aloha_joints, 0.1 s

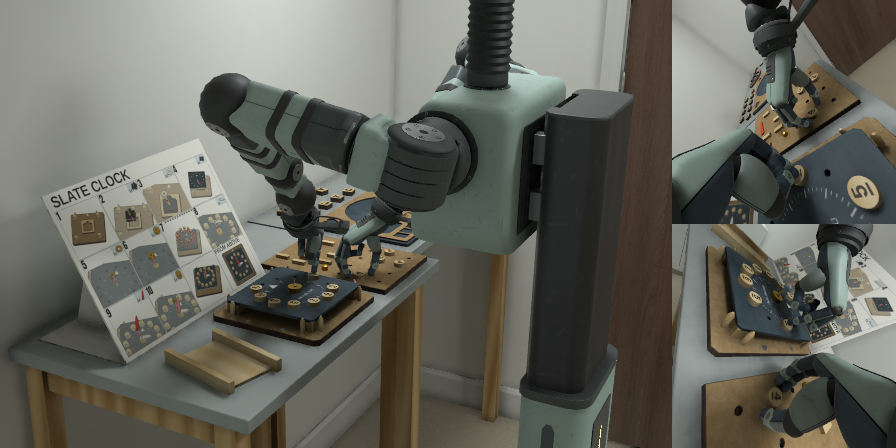R joints 111 58 22 133 2 32 -86, 362 -196 24, 0 0 -100, 82 57 -1, 31, tips 13 18 104, 20 61 105, 5 61 105, -9 33 55. L joints 104 5 50 105 15 13 -66, 408 -95 57, 1 -1 -100, -34 94 -1, 0, tips 18 -37 67, 15 -37 103, 5 -36 62, -8 -34 55. Torso joints 769. Base. Camera -424 1337 741, 45 -83 -34, -88 -48 0
[1.815, 0.082, 0.871, 1.828, 0.268, 0.223, -1.151, 0.00, 0.018, -0.037, 0.067, 0.015, -0.037, 0.103, 0.005, -0.036, 0.062, -0.008, -0.034, 0.055, 1.932, 1.012, 0.377, 2.327, 0.038, 0.559, -1.497, 0.38, 0.013, 0.018, 0.104, 0.020, 0.061, 0.105, 0.005, 0.061, 0.105, -0.009, 0.033, 0.055, 0.769, 0.000, 0.000, 0.000]

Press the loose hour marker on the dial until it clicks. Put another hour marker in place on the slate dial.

[1.793, 0.079, 0.855, 1.815, 0.258, 0.225, -1.166, 0.00, 0.018, -0.037, 0.067, 0.015, -0.040, 0.105, 0.005, -0.036, 0.062, -0.008, -0.034, 0.056, 1.925, 1.007, 0.379, 2.319, 0.034, 0.555, -1.496, 0.38, 0.013, 0.017, 0.104, 0.020, 0.061, 0.105, 0.005, 0.061, 0.105, -0.009, 0.033, 0.055, 0.769, 0.000, 0.000, 0.000]
